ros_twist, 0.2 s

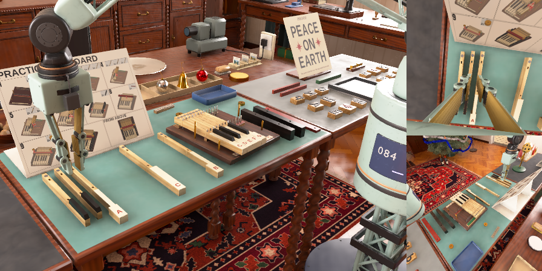R 878 -498 76, -2 1 -100, -100 1 2, 19. Base. Camera 1239 386 624, -60 -66 -45, -75 66 3

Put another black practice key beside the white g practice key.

twist: {linear: {x: 0.057, y: 0.001, z: -0.031}, angular: {x: 0.00, y: 0.00, z: 0.00}}
gripper: {position: 0.019}
cmd_vel: {linear: {x: 0.000, y: 0.000}, angular: {z: 0.00}}
